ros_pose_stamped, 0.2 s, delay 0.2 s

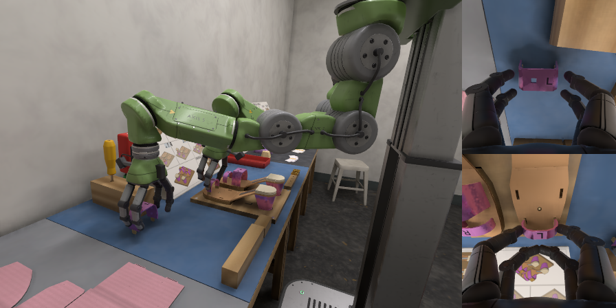R 462 205 62, 24 0 -97, 0 100 0, 49, tips 18 -31 145, 18 35 146, -18 5 140, -18 -5 140. L 502 435 43, 0 0 -100, 2 -100 0, 80, tips 18 48 146, 18 -48 147, -18 -47 146, -18 48 147. Base. Camera 107 835 347, 39 -88 -26, -91 -42 4
right_pose: {position: {x: 0.4623, y: 0.2050, z: 0.0618}, orientation: {x: -0.002, y: 0.993, z: -0.001, w: 0.122}}
right_gripper: {position: 0.0493}
right_thumb: {thumb_x: 0.0177, thumb_y: -0.0307, thumb_z: 0.1454}
right_index: {index_x: 0.0184, index_y: 0.0346, index_z: 0.1462}
right_middle: {middle_x: -0.0184, middle_y: 0.0051, middle_z: 0.1403}
right_ring: {ring_x: -0.0184, ring_y: -0.0046, ring_z: 0.1402}
left_pose: {position: {x: 0.5019, y: 0.4348, z: 0.0431}, orientation: {x: -1.000, y: -0.008, z: 0.000, w: 0.002}}
left_gripper: {position: 0.0800}
left_thumb: {thumb_x: 0.0184, thumb_y: 0.0480, thumb_z: 0.1462}
left_index: {index_x: 0.0184, index_y: -0.0481, index_z: 0.1466}
left_middle: {middle_x: -0.0184, middle_y: -0.0474, middle_z: 0.1463}
left_ring: {ring_x: -0.0184, ring_y: 0.0476, ring_z: 0.1467}
base: {forward: 0.0000, left: 0.0000, turn_left: 0.000}

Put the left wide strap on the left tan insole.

right_pose: {position: {x: 0.4622, y: 0.2038, z: 0.0696}, orientation: {x: -0.002, y: 0.993, z: -0.002, w: 0.122}}
right_gripper: {position: 0.0348}
right_thumb: {thumb_x: 0.0189, thumb_y: 0.0052, thumb_z: 0.1311}
right_index: {index_x: 0.0194, index_y: -0.0168, index_z: 0.1221}
right_middle: {middle_x: -0.0184, middle_y: -0.0199, middle_z: 0.1234}
right_ring: {ring_x: -0.0184, ring_y: 0.0201, ring_z: 0.1244}
left_pose: {position: {x: 0.5029, y: 0.4356, z: 0.0418}, orientation: {x: -1.000, y: -0.008, z: 0.000, w: 0.002}}
left_thumb: {thumb_x: 0.0184, thumb_y: 0.0479, thumb_z: 0.1462}
left_index: {index_x: 0.0184, index_y: -0.0477, index_z: 0.1466}
left_middle: {middle_x: -0.0184, middle_y: -0.0468, middle_z: 0.1465}
left_ring: {ring_x: -0.0184, ring_y: 0.0473, ring_z: 0.1464}
base: {forward: 0.0000, left: -0.0001, turn_left: 0.000}
